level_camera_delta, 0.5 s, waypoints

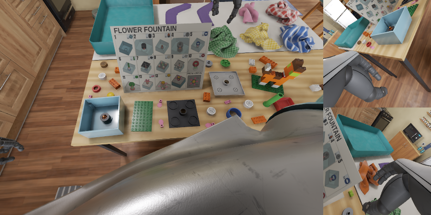R 244 283 561, -1 100 -1, -56 0 83, 56, tips 15 11 124, 24 82 125, 7 83 126. L -514 469 59, 0 100 1, -43 1 -90, 10, tips 15 -29 124, 15 -64 126, 7 -43 74. Base. Camera 572, 0 89 46, 100 0 0

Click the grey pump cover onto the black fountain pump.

R537678531501500499501t500500500i500500500m500500500 L500501499500500500501t500500500i500500500m500500500 B500500500
